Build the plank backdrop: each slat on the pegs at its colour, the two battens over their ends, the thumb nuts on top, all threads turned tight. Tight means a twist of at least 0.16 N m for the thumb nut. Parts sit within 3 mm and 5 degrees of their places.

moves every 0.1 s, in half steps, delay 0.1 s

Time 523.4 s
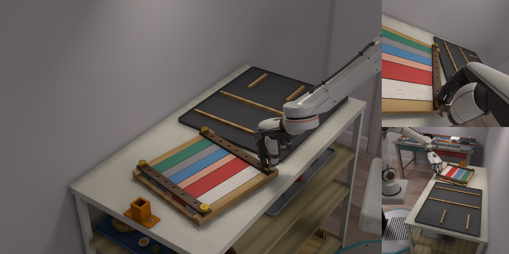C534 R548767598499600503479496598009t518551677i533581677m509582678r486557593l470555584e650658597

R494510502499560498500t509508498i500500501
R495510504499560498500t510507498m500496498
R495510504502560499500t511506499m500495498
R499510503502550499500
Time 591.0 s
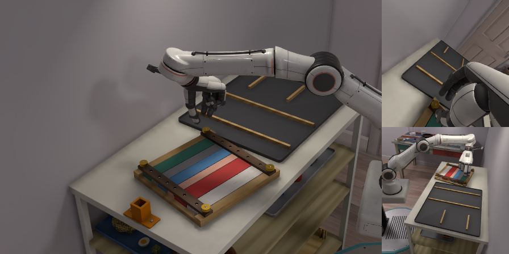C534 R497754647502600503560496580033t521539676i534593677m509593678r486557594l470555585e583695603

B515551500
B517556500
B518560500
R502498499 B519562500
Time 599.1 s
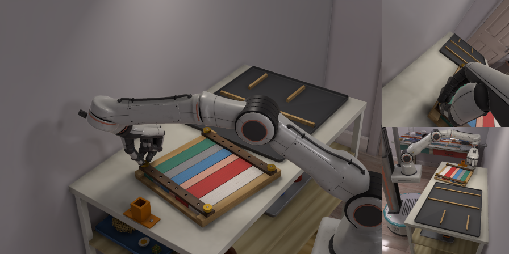C534 R451767608502600504560496580000t518559673i531572674m511587677r486561579l469560572e534695549

Rt506523490i499496498m498483493r500500501l501499501
Rt504507497i501507501m499493496r499500504l500500504
Rt503488502i502516503m499503500r500496512l501498506
Rt503481503i502518504m499507501r500498508l501497506
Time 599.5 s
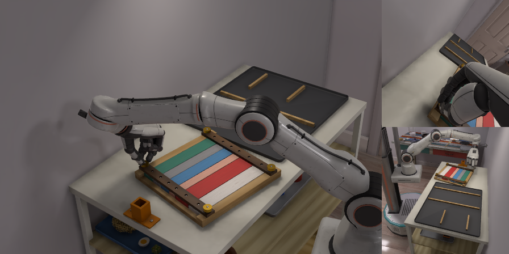C534 R451767608502600504560496580000t519559673i532572674m510586677r486561581l469559573e534695549

Rt503478504i501515503m499508502r500499504l501498505
Rt502476505m500506501r500500503
Rm500501500l500500502
Rt499500500r500500503l500500502
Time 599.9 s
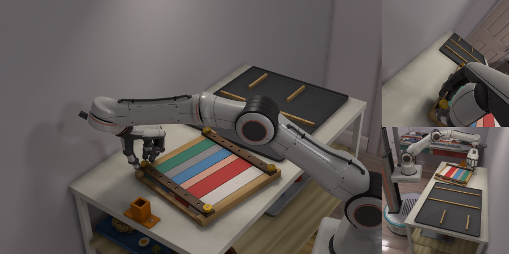C534 R451769608502600503560496580034t522538677i533592678m509594678r486558590l469557580e534696549

Rt500505499r500500502l500500502
Rt500505499r500499502l501500502
Rt500503500
Rl501499501
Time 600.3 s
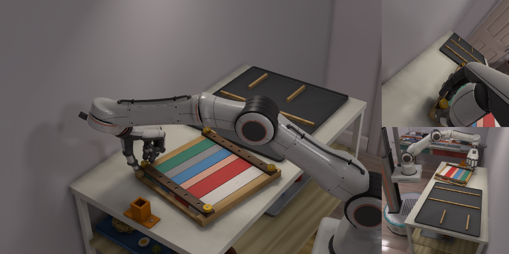C534 R451769608502600503560496580033t522539677i533593678m509594678r486557594l470556583e534695549

Rl500499501
R503494501
R504488500498500501500
R506484500497502503500
R508482499495502504500
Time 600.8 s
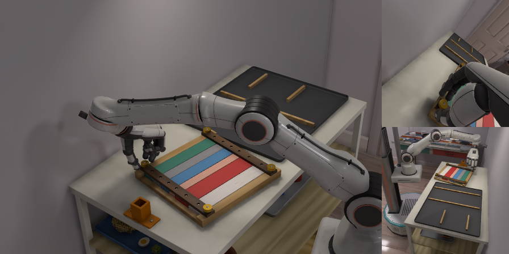C534 R451768608502600503560496580032t522540677i533593678m509594678r486557594l469556584e534695549

R506486498496490502500
R504494498498474501500
R504498498500462500500
R504496500500460500500
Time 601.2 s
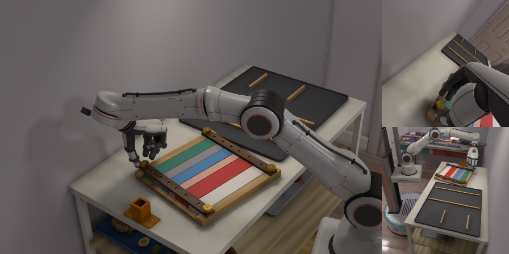C534 R452766607501600500553499585032t522540677i533593678m509593678r486557594l469556584e538690548

R502496499500468500500
R502498499501484502500
hold
hold
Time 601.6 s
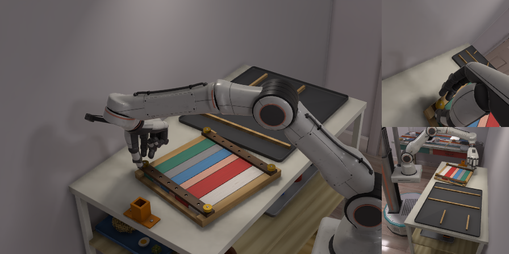C534 R452766607501600500533499594032t522540677i533593678m509593678r486557594l469556584e545683547

hold
hold
R500508500504500498500
R499516498506500498500
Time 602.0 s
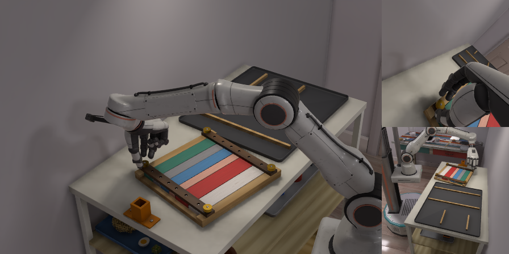C534 R452766607500600501533499594032t522540677i533593678m509593678r486557594l469556584e545682546

R499516498
R500510500
R503506501
hold
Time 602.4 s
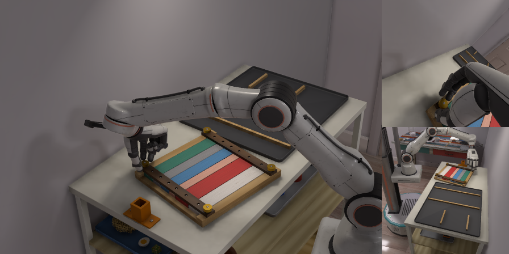C534 R452769607501600503533497594032t522540677i533593678m509593678r486557594l469556584e543684546

hold
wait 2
Rt500506500i500495500m500495500
hold
Rt500506500i500494500m500495500
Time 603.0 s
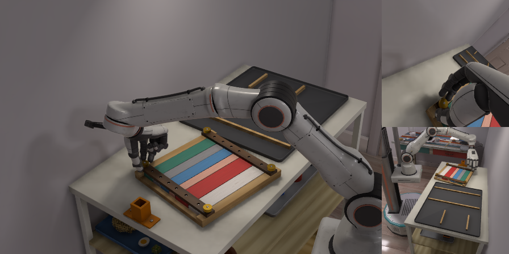C534 R452769607501600503533497594026t522543677i533591678m509591678r486557594l469556584e543684546

Rt500505500i500494500m500495500
Rt500505500i500494500m500498500
Rt499500500i500494500m500500499
Rt500508498i499496499m500495498
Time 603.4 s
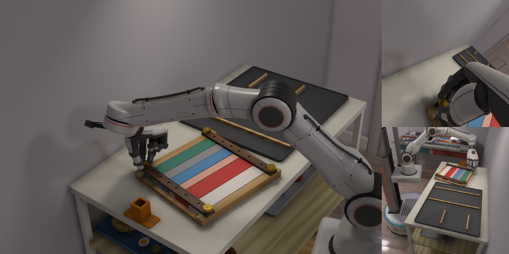C534 R452769607501600503533497594018t522547677i534584679m509588679r486557594l469556584e543684546

Rt502522492i498491496m500488495r500501496l501501497
Rt503530489i498488495m499485494r500500496l501501496
Rt502528490i498488495r500500496
Rm499485494r500500496l501501497
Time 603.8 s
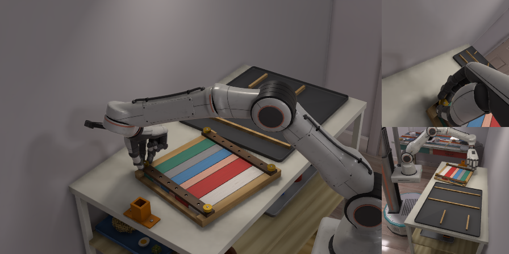C534 R452769607501600503533497594013t522550676i534582678m509587678r486557590l470556581e543684546

Rt502530488i497487495m500483493r500500496l501501497
Rt503534486i497486495m500481492r500501496l501501497
Rt503537484i497485494m499479491r500501496l500501497
Rr500501496l500501497
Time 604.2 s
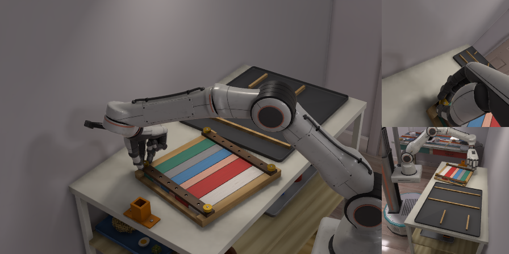C534 R452769607501600503533497594012t523551676i534581677m509587678r486558586l470558577e543684546

Rr500501496l500501497
Rr499501497l500501497
hold
Rm500478490r499502498l500500499
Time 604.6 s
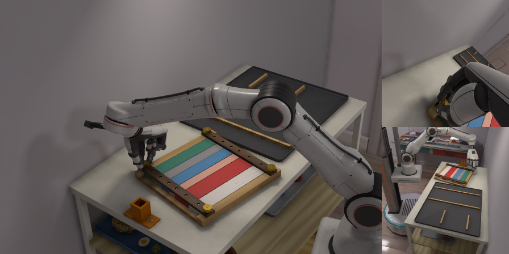C534 R451769607501600503532497595010t523552676i534579676m508587678r486559581l469559573e543684546

hold
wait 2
R504498500500506500500
R504498500500518500500
R504498500500526500500
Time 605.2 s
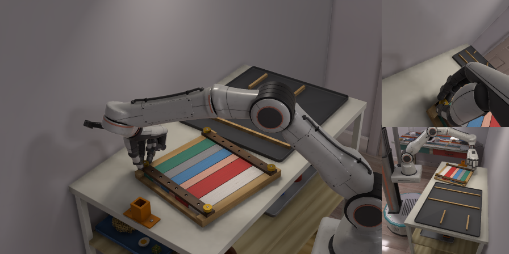C534 R451769607502600503536496593010t523551676i534579676m510588678r485560580l469559573e543684546

R504498500500528500500t501536485i497488496r500501499
R504498498500522500500
R504498498500512500500
Rt505536484i497491496m498476489
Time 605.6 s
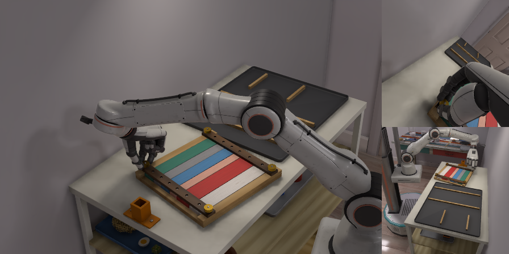C534 R452769607502600504551496586010t520551676i534577676m510589679r486561579l469559572e538690547

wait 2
R503498501t503519494i499495498m498487495
Rt500499500i500499500m500499500
Ri500501500m500501500
Rt500499500i500502500m501501500
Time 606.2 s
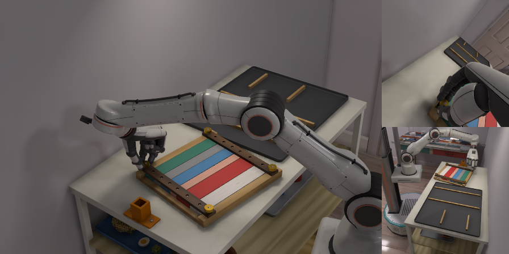C534 R452769607502600503551496586014t519549676i534578677m510590679r486561579l469559572e537691548

Rt500499500i500503500m500502500
Rt500498499i500503500m500502499
Rt501491500i501512501m500507499r500500504l501498503
Ri500515501m499505499r500498505l501496505
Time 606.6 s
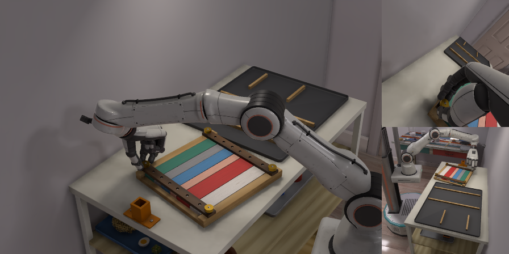C534 R452769607502600503552496586019t519547676i534581677m510593678r486561579l469559572e537691548

Rt501494501i499511501m499501500r500497510l500499506
Ri499503501m499497500l500499504
Rt501500500m500497500r500500505
Rm500498500r500500503l501500502
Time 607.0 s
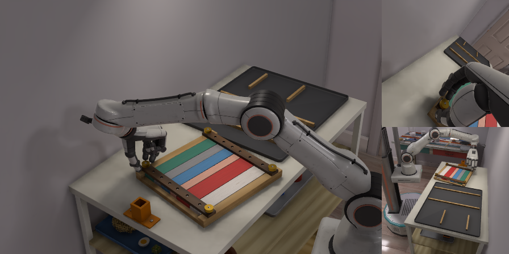C534 R452769607502600503552496586034t520539677i534594678m509595678r486558590l469556579e537691548

Rr500500503l501500502
Rl501500502
Rr500499502l500500502
R504494500l500500503
R506488500497500503500
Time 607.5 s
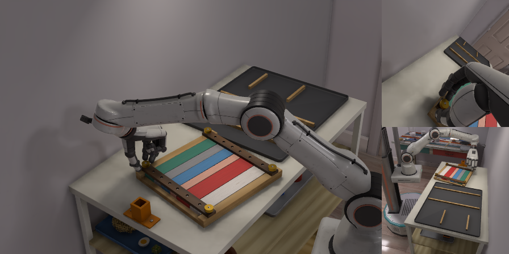C534 R452769607502600503552496586032t521540676i534593678m509593678r486557593l470556582e537691548

R508482499495500504500
R509482501496500502500
R507486501496488502500
R504492500498464501500
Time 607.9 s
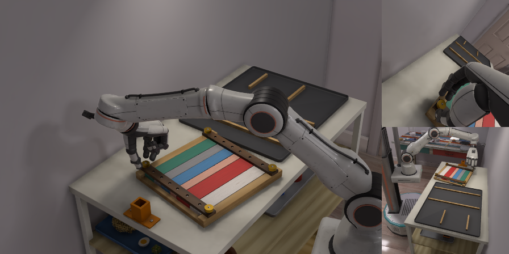C534 R453766607500600501552499586032t521540676i534593678m509593678r486557594l469556584e539688548

R504496498500462500500
R503498497500480500500
R502498499
hold
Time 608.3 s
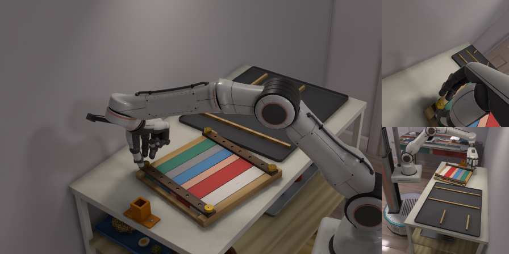C534 R453766607501600500533500595032t521540676i534593678m509593678r486557594l469556584e545682546

hold
R502508499504500500500
R501516497508500499500
R501516497506502498500
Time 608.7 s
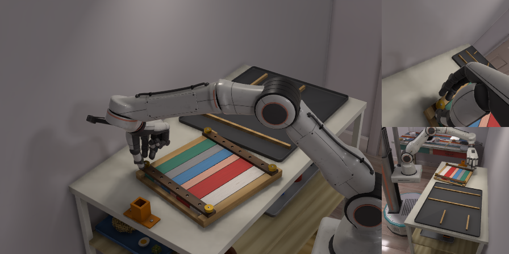C534 R453767607501600502532498595032t521540676i534593678m509593678r486557594l469556584e545682546

R502510499
hold
hold
R503498501
hold
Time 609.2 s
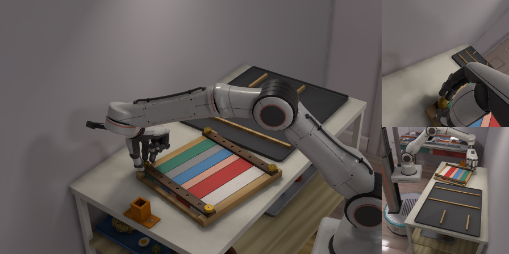C534 R453769607502600504533496594032t521540676i534593678m509593678r486557594l469556584e544683546

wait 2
Rt500504500i500494500m500495500
hold
Rt500504500i500494500m500494500
Rt500504500i500494500m500494500
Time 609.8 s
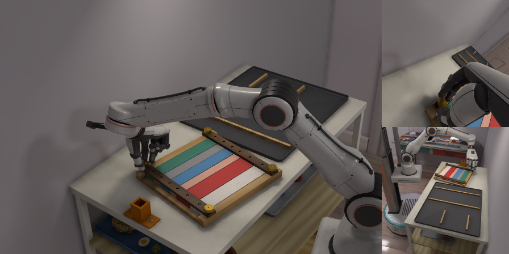C534 R453769607502600503533496594024t521544676i534588678m509589678r486557594l469556584e544683546

Ri500494500m500494500
Rt500499500i500493499m500499499
Rt501507498i499496498m500496498r500501499
Rt502523493i498490496m499489495r500501496l501500497
Rt504536486i496484493m499483492r500500496l501501496
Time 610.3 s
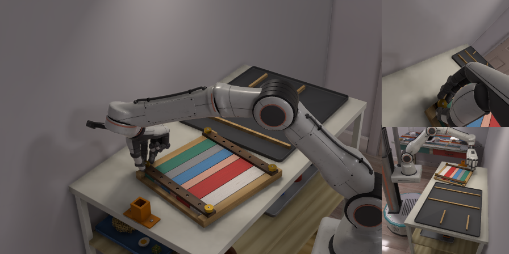C534 R453769607502600504533496594018t521545677i534583678m509585678r486557594l469556584e544683546

Rt503529489i497486494m499485493r500500496
Rt502525491i497487495m499487494r500500496l501501496
Rr500500496
Rt501528490i497485495m499485493r500501496l500501497
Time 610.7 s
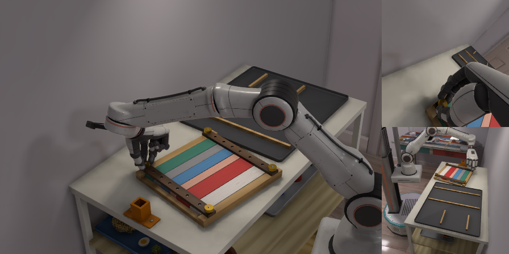C534 R453769607502600504533496594014t523548676i534583678m509585678r486557588l470557580e544683546

Rt501532488i497483494m499483492r500501496l500501497
Rt502535486i497481493m499481491r500501496l500501497
Rr499501496l500501497
Rl500501497
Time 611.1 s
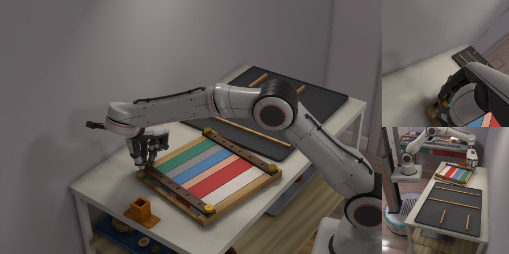C534 R453769607502600504533496594014t523548676i534582678m509585678r486558583l470558575e544683546

Rr499502498
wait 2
Rt501535485i496483493r500502499
hold
R502496499500506500500
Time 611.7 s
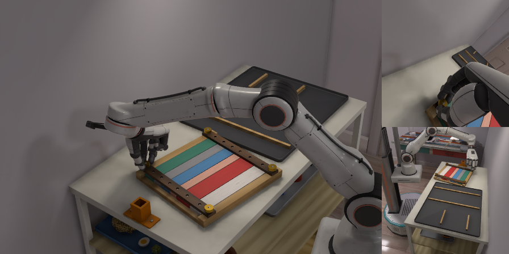C534 R453769607502600504533496594014t523548676i534582678m509585678r486561580l469559572e544683546

R502496499500518500500
R502496499500526500500
R502496499500530500500
R504498498500524500500t502532487i497484494m499482491
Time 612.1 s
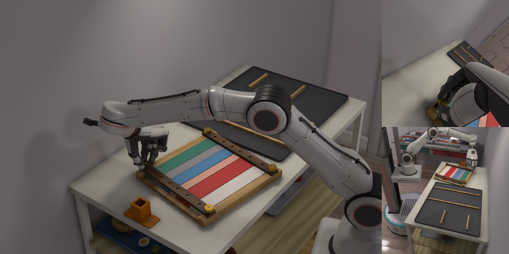C534 R453769607502600504546496588014t521549676i534582678m509585678r486561579l469559572e541686547

Rt503531488i497485494
R504496498t504533487i497485494m499480491
Rt505534486i496484494m499479490
hold
R504496498500506500500
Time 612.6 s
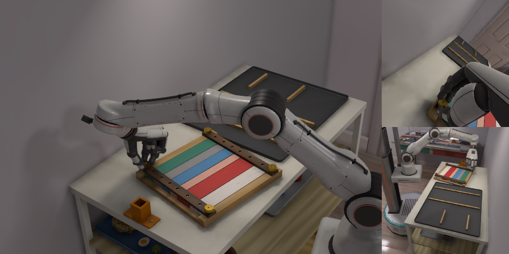C534 R453769607502600504553496585013t519549675i534581677m509586678r486561579l469559572e538690547

R504496498500514500500
R502496499501514502500
R502496499498508501500
Rt508534486
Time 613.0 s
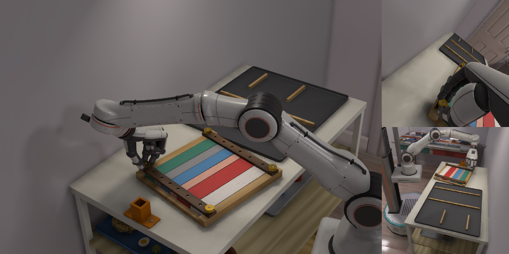C534 R453769607502600504559496580013t518549675i534581677m510586678r486561579l469559572e536693548

hold
hold
R504496498501510502500
R503496497501518502500
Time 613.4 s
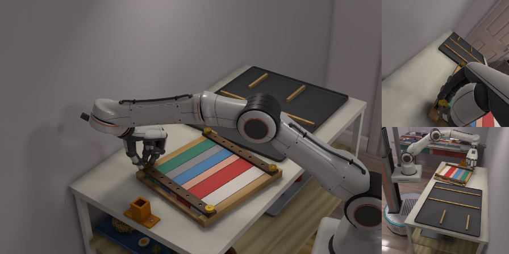C534 R453769607503600503560496580013t518549675i534581677m510586678r486561579l469559572e535693548

R503498497500514500500
Rt510534486
hold
hold
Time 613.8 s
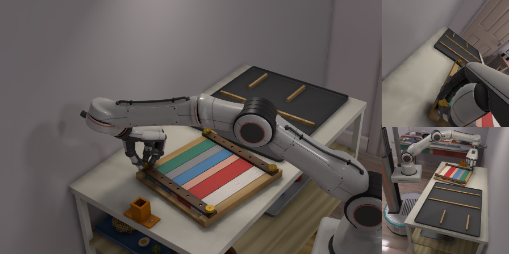C534 R453769606503600503567496574013t517549675i534580677m510586678r486561579l469559572e533697549

R503496501t508526490i497489495m498483492
Rt503509498i499496499m499494498
Rt500499500i500501500m501500500
Rt500499500i500501500m501501500
Rt500499500i500502500m501502500
Rt500499500i500502500m500502500
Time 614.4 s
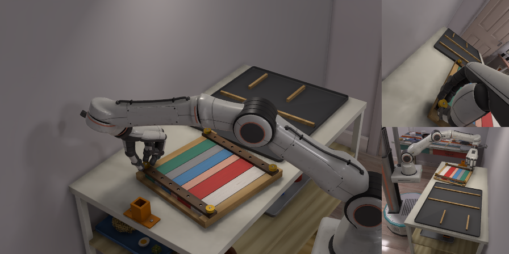C534 R453769606503600503567496574017t517546676i534582678m510588679r486561579l469559572e533697549

Rt501495500i500508500m500505499r500499502l500499502
Rt503492500i500510500m499506499r500500505
Rt503495500m499503499r500499506l501497507
Rm499500500r500499504l501499504
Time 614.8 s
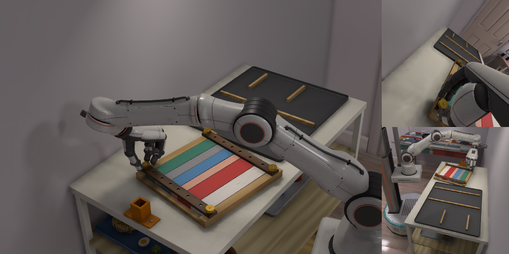C534 R453769606503600503567496574029t518541676i534590678m510593678r486561582l469559574e533697549

Rr500496506l501498507
Rt501501501r500497505l501499506
Rr500498505l501499505
Rr500500503
